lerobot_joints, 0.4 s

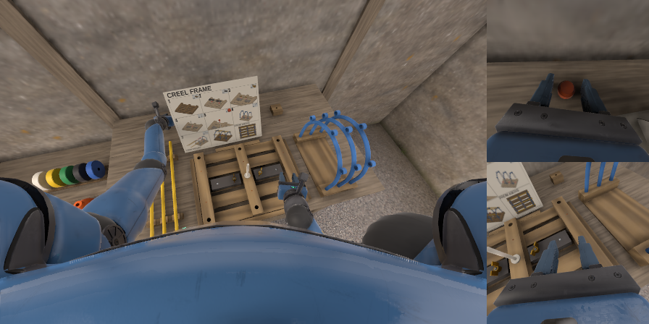R joints -29 -41 141 -34 -56 -138, 356 -180 125, 81 -8 -58, -9 -100 1, 40. L joints 21 37 39 39 -28 132, 772 412 20, 82 0 -57, 0 -100 0, 52. Torso joints 628. Base. Head 0 63. Camera 94 0 773, 45 0 -89, 0 -100 0
{"right_j1.pos": -29.2, "right_j2.pos": -41.4, "right_j3.pos": 141.4, "right_j4.pos": -34.2, "right_j5.pos": -55.8, "right_j6.pos": -138.0, "right_grip.pos": 43, "left_j1.pos": 21.1, "left_j2.pos": 36.8, "left_j3.pos": 38.8, "left_j4.pos": 38.8, "left_j5.pos": -28.0, "left_j6.pos": 132.2, "left_grip.pos": 56, "t1.pos": 627.8, "forward.pos": 0.0, "left.pos": 0.0, "turn_left.pos": 0.0, "pan.pos": 0.1, "tilt.pos": 63.0}

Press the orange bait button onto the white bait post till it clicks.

{"right_j1.pos": -29.3, "right_j2.pos": -41.4, "right_j3.pos": 141.5, "right_j4.pos": -34.3, "right_j5.pos": -55.8, "right_j6.pos": -137.9, "right_grip.pos": 43, "left_j1.pos": 21.3, "left_j2.pos": 36.8, "left_j3.pos": 38.9, "left_j4.pos": 39.4, "left_j5.pos": -28.5, "left_j6.pos": 131.3, "left_grip.pos": 0, "t1.pos": 627.8, "forward.pos": 0.1, "left.pos": -0.1, "turn_left.pos": 0.0, "pan.pos": 0.0, "tilt.pos": 63.0}
